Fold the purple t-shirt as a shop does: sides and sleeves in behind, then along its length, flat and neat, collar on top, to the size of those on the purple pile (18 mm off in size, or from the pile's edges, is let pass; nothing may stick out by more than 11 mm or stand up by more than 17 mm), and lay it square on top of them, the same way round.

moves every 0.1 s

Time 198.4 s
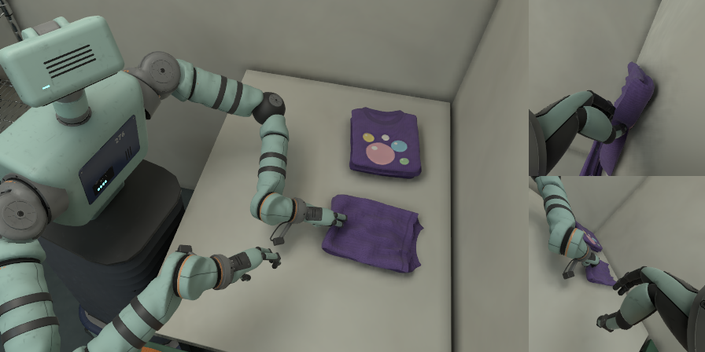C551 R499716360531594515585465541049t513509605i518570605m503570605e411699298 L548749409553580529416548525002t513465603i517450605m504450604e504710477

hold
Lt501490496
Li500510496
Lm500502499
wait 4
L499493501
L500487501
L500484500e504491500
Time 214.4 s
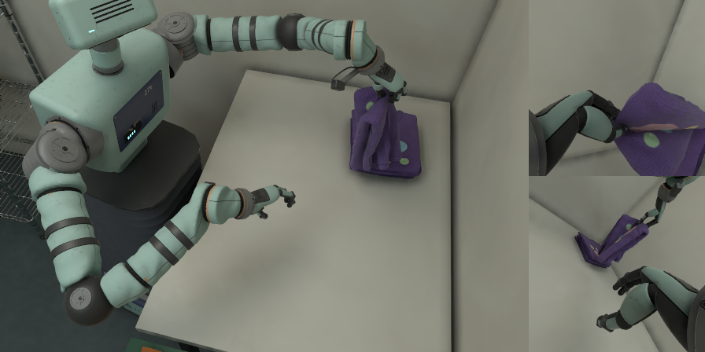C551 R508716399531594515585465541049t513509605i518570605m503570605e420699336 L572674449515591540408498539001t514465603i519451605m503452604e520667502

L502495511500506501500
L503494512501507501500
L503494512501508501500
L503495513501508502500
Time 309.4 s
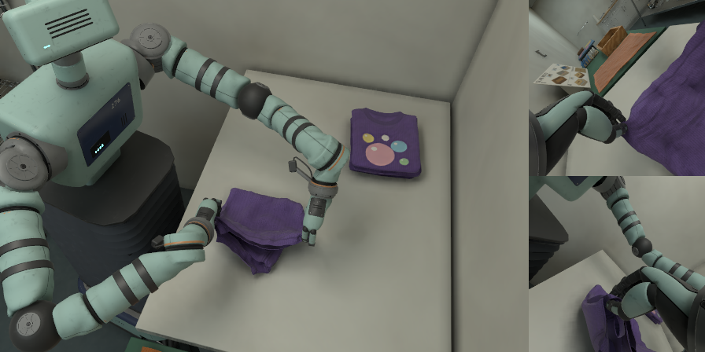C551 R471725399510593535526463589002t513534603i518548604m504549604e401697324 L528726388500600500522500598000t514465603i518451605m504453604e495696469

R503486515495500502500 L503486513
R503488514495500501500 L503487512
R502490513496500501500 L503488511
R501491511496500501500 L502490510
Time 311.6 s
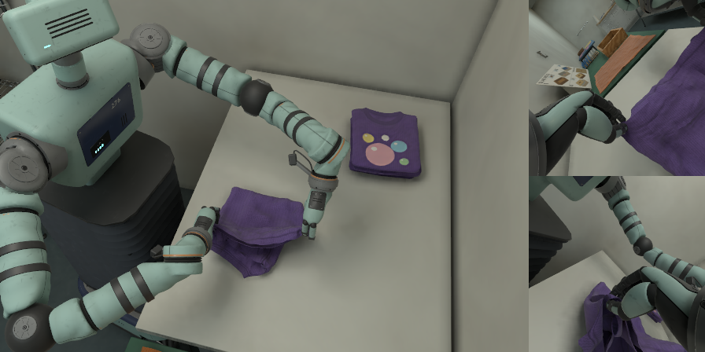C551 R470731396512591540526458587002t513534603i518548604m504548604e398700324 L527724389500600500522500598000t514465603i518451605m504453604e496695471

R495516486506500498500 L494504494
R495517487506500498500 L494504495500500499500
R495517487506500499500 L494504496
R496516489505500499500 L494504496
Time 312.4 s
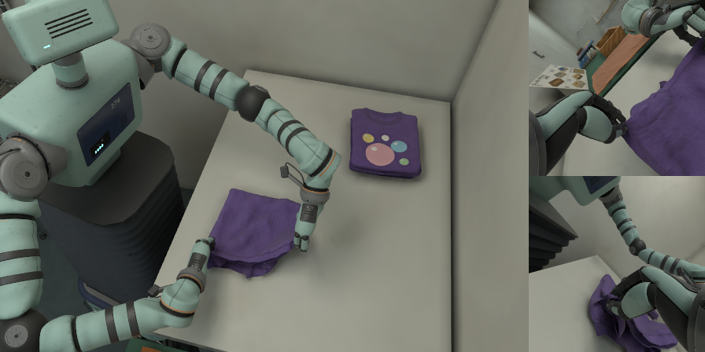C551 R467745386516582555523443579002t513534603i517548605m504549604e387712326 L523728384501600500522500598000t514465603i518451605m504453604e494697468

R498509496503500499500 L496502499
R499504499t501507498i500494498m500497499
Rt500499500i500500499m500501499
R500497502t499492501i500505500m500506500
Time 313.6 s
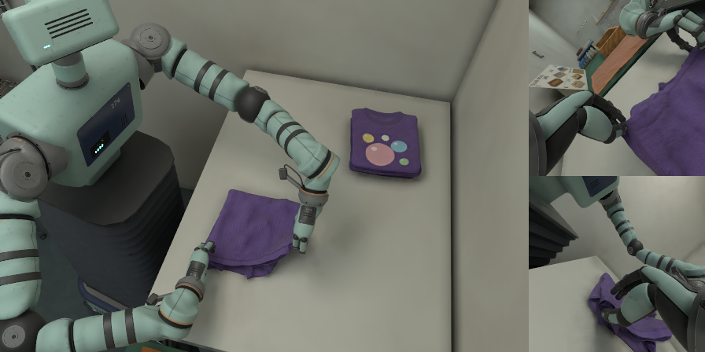C551 R467745382516581556523442578027t512520604i517559605m504559605e386713326 L523729384501600500522500598000t514465603i518451605m504453604e494698468

R501496494499500500500t500498500i500502500m500502500
R502496494t500497500i500503500m500503500
R503496495
R503496497t500498500
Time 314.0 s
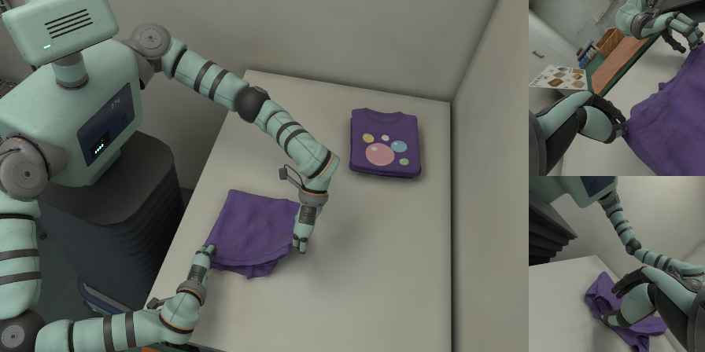C551 R468744379516582555523442578033t512517604i517562605m504562606e387711325 L523729384501600500522500598000t514465603i518451605m504453604e494698468

R503497497
hold
R501498501
hold
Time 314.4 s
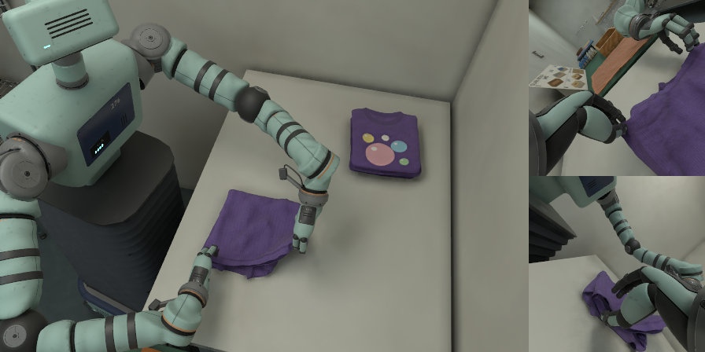C551 R469743378516582555523442578034t512516604i517563605m504563606e388711325 L523729384501600500522500598000t514465603i518451605m504453604e494698468

hold
R499500504501500500500t501501500i500499500m500499500
R499502507502500499500
R500503508502500499500t501505499i500497499m500498499
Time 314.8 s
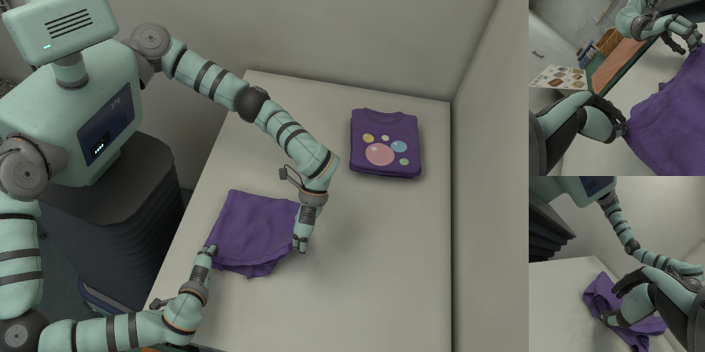C551 R469744379517581557523441577032t513517604i517562605m504562605e388712326 L523729384501600500522500598000t514465603i518451605m504453604e494698468

R500502508502500499500t500500501i501500500m500499500
R500501508502500499500t500504500i500498500m500498500
R500501507502500499500t499500500
R500501507503500500500t500503500
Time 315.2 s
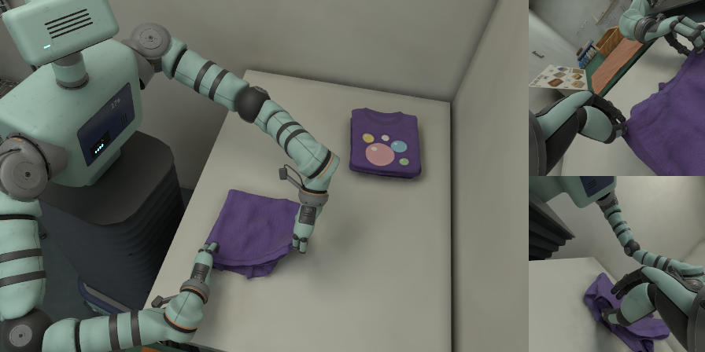C551 R469746382518578560522438575027t513520604i518560605m504560605e388714327 L523729384501600500522500598000t514465603i518451605m504453604e494698468

R500500507503500500500t500507498i500495499m500497499
R500499506502500499500t500501500i501500500m500499500
R500499505502500499500t500504500i500497500m500498500
R500499504t500499501i500500501
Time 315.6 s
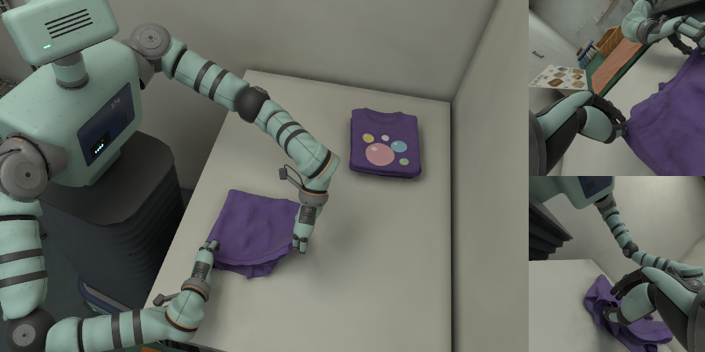C551 R470746384518576562521435573023t513523604i518558605m504558605e388717328 L523729384501600500522500598000t514465603i518451605m504453604e494698468

R500499503
Rt500506498i500496499m500497499
R500498503t500504500i500495500m500496500
Ri500495500m500496500
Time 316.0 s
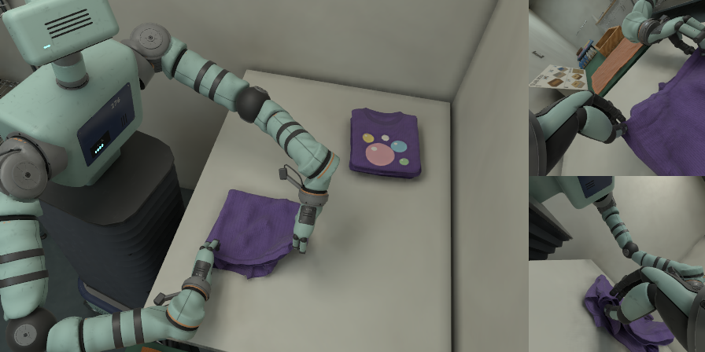C551 R470746385518576563521435573015t513527604i518553605m504555605e389717329 L523729384501600500522500598000t514465603i518451605m504453604e494698468

Rt500501501i500496501m500496501
Rt500502500i500497500m500496500
R499498502t500504499i500497499m500499500
Rt501511497i500492498m500497499
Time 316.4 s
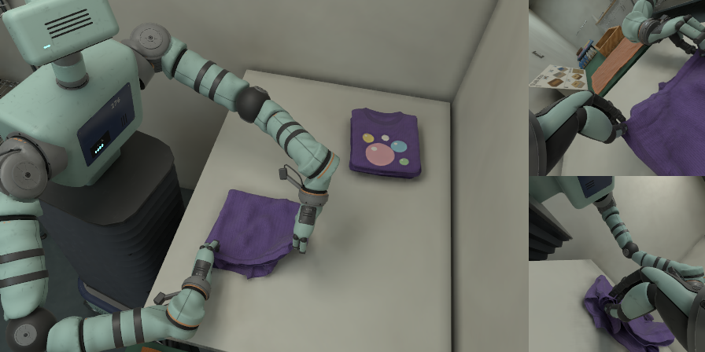C551 R470746385518576563522435573008t513529604i518549605m504551605e389717329 L523729384501600500522500598000t514465603i518451605m504453604e494698468

R499497501499500500500t501515495i499490496m500495498
Rt501513495
Rt501511496i499492497
R500498501m500497499
hold
Rt501511496m500497499
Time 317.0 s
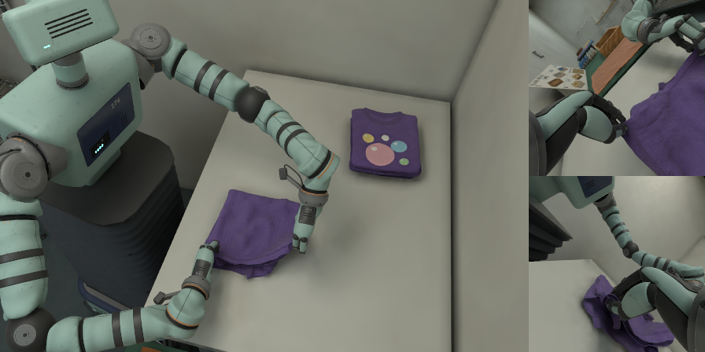C551 R470745385518576562522435573000t513534603i518547605m503548605e389716328 L523729384501600500522500598000t514465603i518451605m504453604e494698468

Ri500491497m500496499
hold
Rt501512495i500490496
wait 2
R499495502498500501500 L500497502
R499491504496500501500 L501496503
R500489505495500501500 L502495504
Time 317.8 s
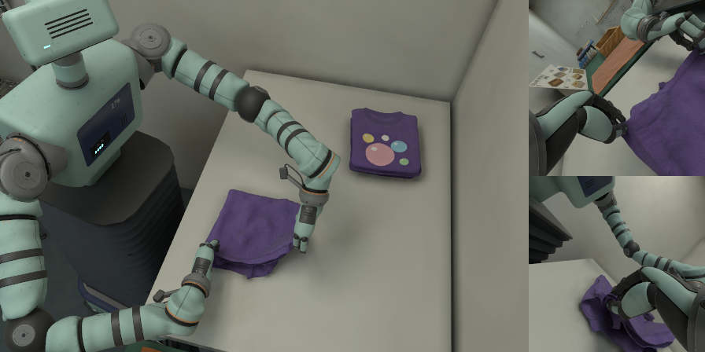C551 R470744386517578560522438575000t513534603i518546605m503548605e389715327 L523729384501600500522500598000t514465603i518451605m504453604e494698468

R500487506494500501500 L503494505
R501485507494500502500 L504494505
R501485508494500502500 L504494505500500501500
R501484510494500502500 L504493505
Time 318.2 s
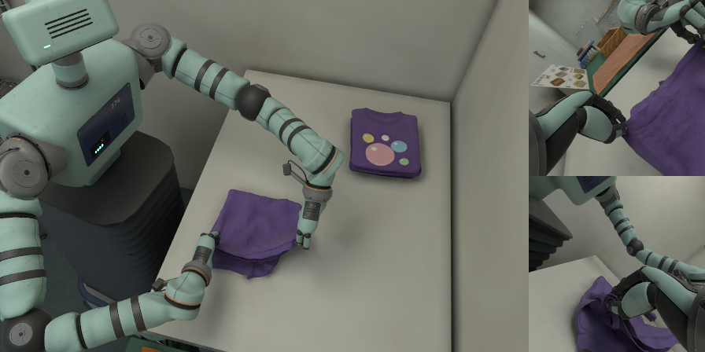C551 R470739388515584553524445580000t513534603i518546605m503548605e391709325 L525727385500600500522500598000t514465603i518451605m504453604e494696468

R501483512494500502500 L504493506
R502482513494500502500 L504493507
R502481515494500502500m500496498 L504493507
R502481515493500502500 L504493508
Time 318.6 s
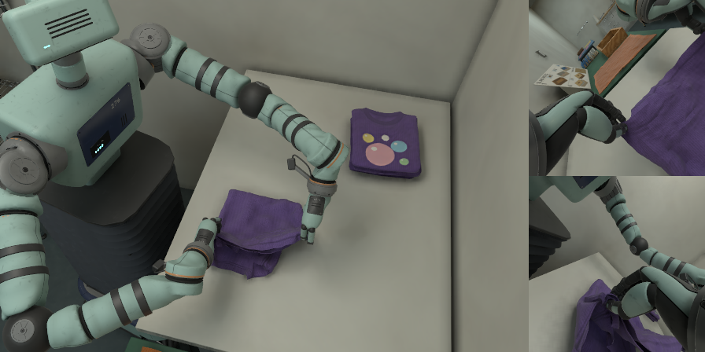C551 R471732393513589544525454585000t513534603i518546605m503548605e396703324 L527724388500600500522500598000t514465603i518451605m504453604e495695469

R502483515493500502500 L504493508
R503484516494500501500 L503493508
R503485515495500501500 L503494507
R502485515495500502500 L503494507
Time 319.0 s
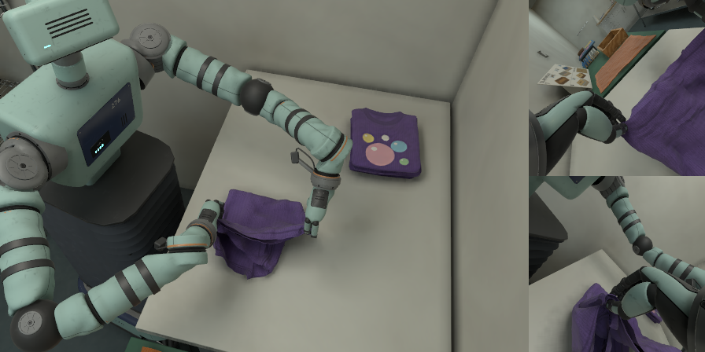C551 R472726398511592537526462589000t513534603i518546605m503547604e402696324 L529722390500600500522500598000t514465603i518451605m504453604e496694471

R502487515495500502500 L503494507
R502488514495500501500 L502494507
R501489512496500501500 L502495507
R501491511496500501500 L501496506
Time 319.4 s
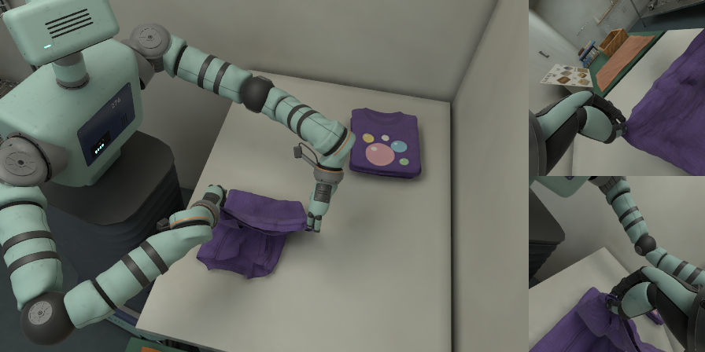C551 R474721404509595529527470591000t513534603i518546605m503547604e408690326 L531721393500600500522500598000t514465603i518451605m504453604e497693473

R501493510497500501500 L500496505
R500495506
hold
L499498501
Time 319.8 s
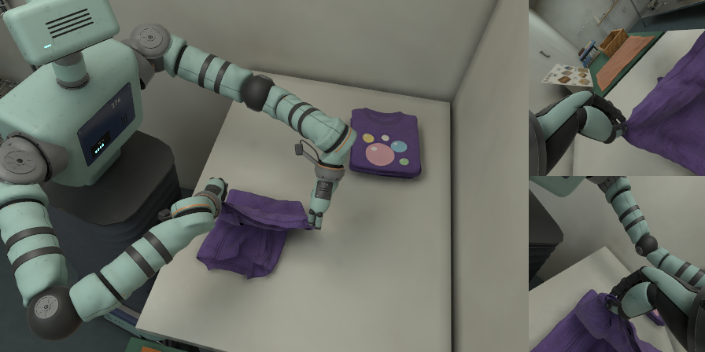C551 R474719407507596526527473592000t513534603i518546605m503547604e411688327 L531720394500600500522500598000t514465603i518451605m504453604e497693474

hold
hold
hold
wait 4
R501494506498500500500 L500495505499500500500
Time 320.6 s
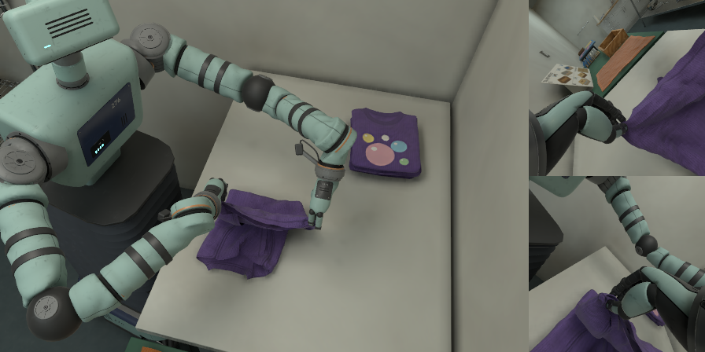C551 R474719406508596526527472592000t513534603i518546605m503547604e411689326 L531720394500600500522500598000t514465603i518451605m504453604e497693473

R502490511496500501500 L501490510
R503489514495500501500 L503488513498500500500
R503488516495500501500 L504487514
R502487516495500501500 L503487513498500501500
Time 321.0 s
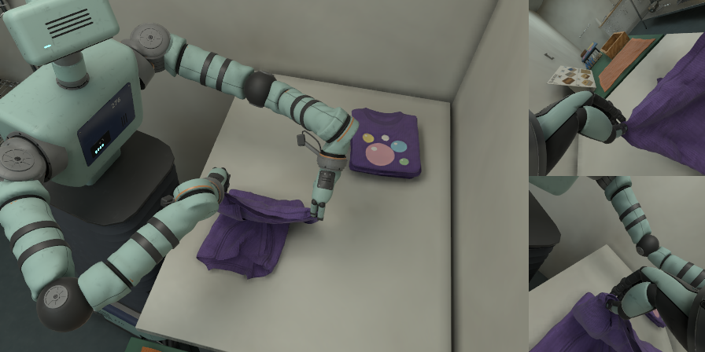C551 R475716411507598521528478594000t513534603i518546605m503547604e417683329 L532716398500600498522502598000t514465603i518451605m504453604e499693478

R502487515495500501500 L503486513498500501500
R502488514496500501500 L503487512498499500500
R502489512496500501500 L502489510498500500500
R501493507 L500494506
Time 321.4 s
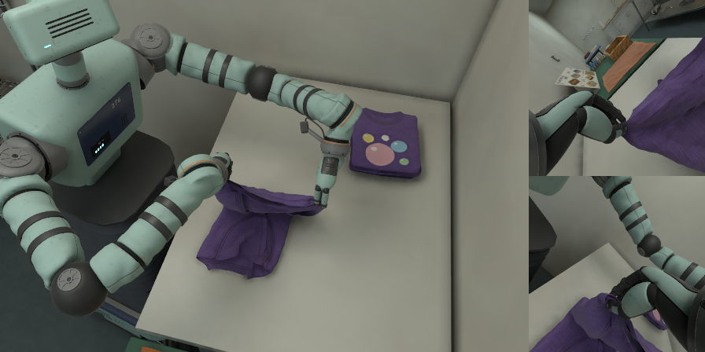C551 R477710417505599513528486595000t513534603i518546605m503547604e423677334 L534711403499600495521505598000t514465603i518451605m504453604e500692482

L499497503500500500500
hold
hold
hold
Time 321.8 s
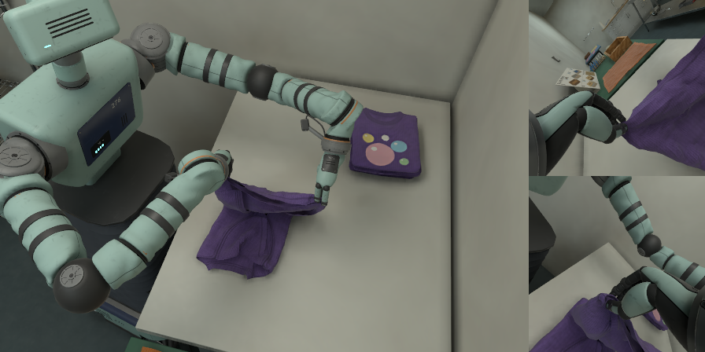C551 R477710418504599513528487595000t513534603i518546605m503547604e424677334 L534711404499600495521505598000t514465603i518451605m504453604e500692483

hold
R498499501 L499499500
L499499499
hold
hold
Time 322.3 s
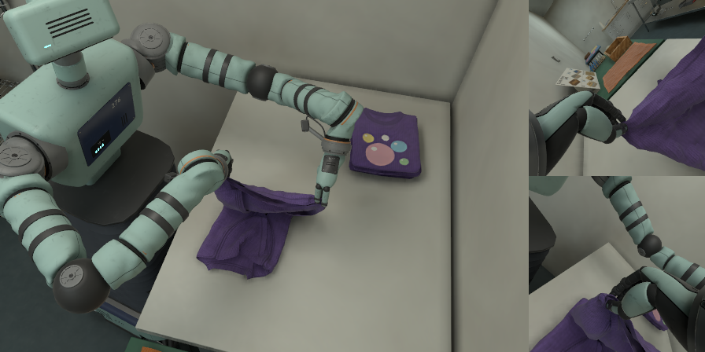C551 R477710418504599513528486595000t513534603i518546605m503547604e424677334 L534711403499600495521505598000t514465603i518451605m504453604e500692482

hold
B499504500
B497515500
R499498502 L499498503 B494529500
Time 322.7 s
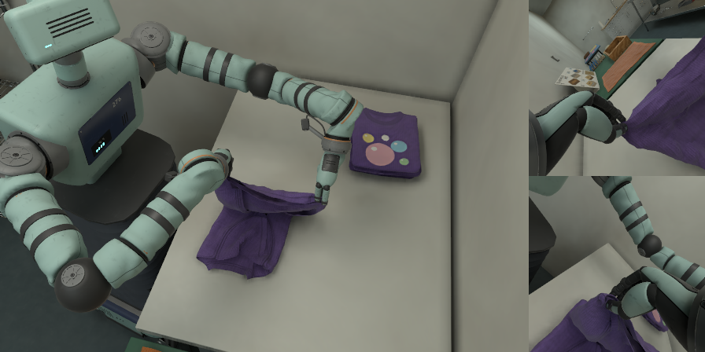C551 R477710420505599514528486595000t513534603i518546605m503547604e425677337 L535711406499600496521504598000t514465603i518451605m504453604e501692485

B491542500
B489551501
B489554501
B490551500
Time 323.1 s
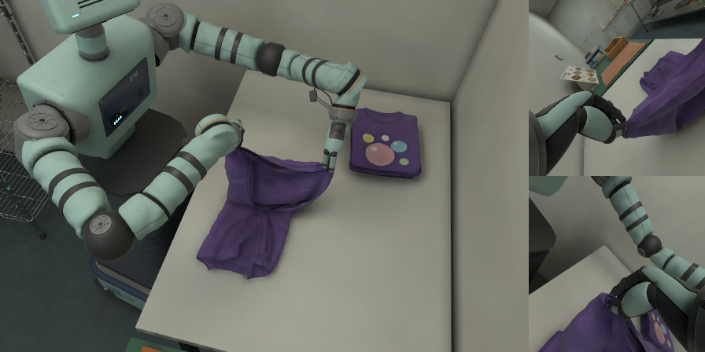C551 R483710445504599512528487595000t513534603i518546605m503547604e430677357 L541711431499600494521506598000t514465603i518451605m504453604e506692506

B491543500
B493531500
R497499495 B497515500
hold
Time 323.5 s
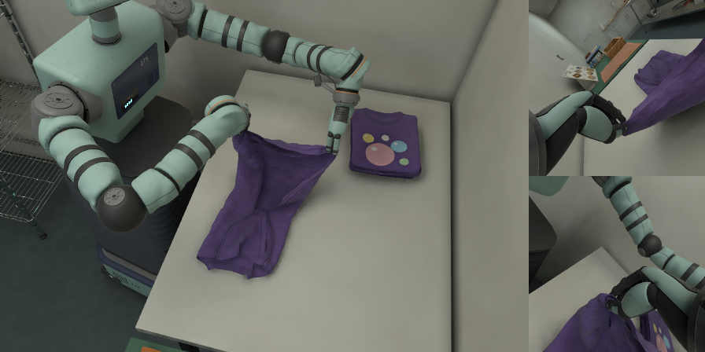C551 R486710456504599512528487595000t513534603i518546605m503547604e433677371 L544711442499600494521506598000t514465603i518451605m504453604e510691519

hold
hold
hold
hold
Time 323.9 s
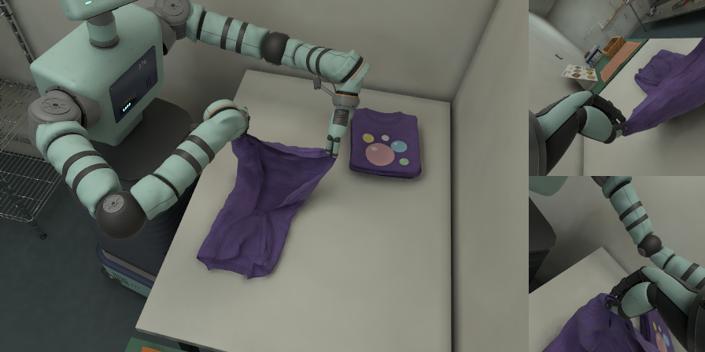C551 R486710454504599513528486595000t513534603i518546605m503547604e433677371 L544711440499600495521505598000t514465603i518451605m504453604e510692519

hold
hold
hold
hold
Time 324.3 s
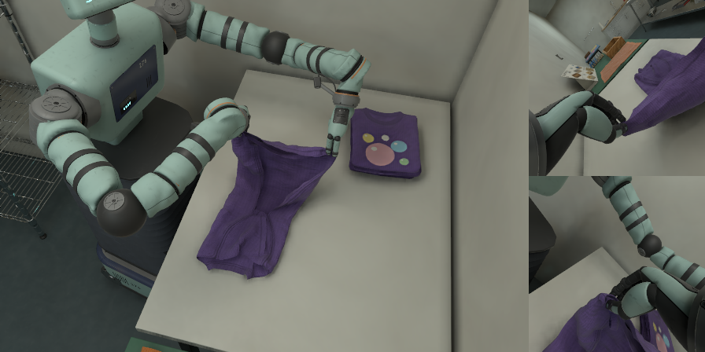C551 R486710454504599513528486595000t513534603i518546605m503547604e433677371 L544711440499600495521505598000t514465603i518451605m504453604e510692519

R499499501 L499499501
R500501506499500500500 L500500507499500500500
R501503511497500501500 L501503512498500500500
R503505515496500501500 L503505514498500501500
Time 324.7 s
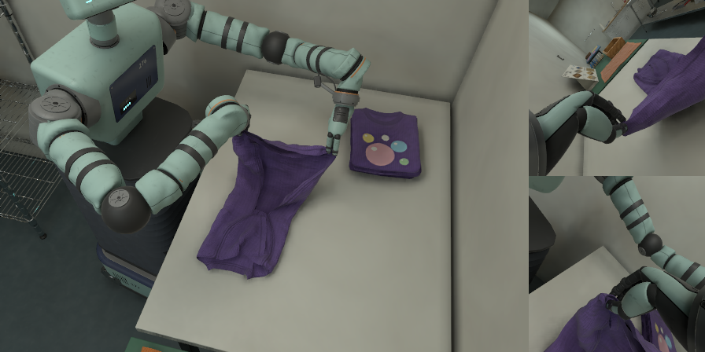C551 R486711456504599511528489595000t513534603i518546605m503547604e435677372 L544712442499600493521507597000t514465603i518451605m504453604e510693521

R503506517496500501500 L504506516497500501500
R503508518496500501500 L504508517497500501500
R503509518495500501500 L503509518497500501500
R504511519495500502500 L504510519497500500500
